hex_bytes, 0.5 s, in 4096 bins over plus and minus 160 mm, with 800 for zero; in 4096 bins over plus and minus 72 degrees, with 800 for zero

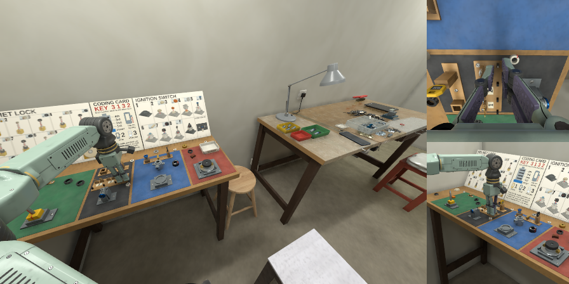R -400 479 434, 0 100 0, 37 0 -93, 14. Base. Camera 513, 0 56 83, 100 0 0

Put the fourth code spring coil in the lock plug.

8017FD81C800800800FFF800800800
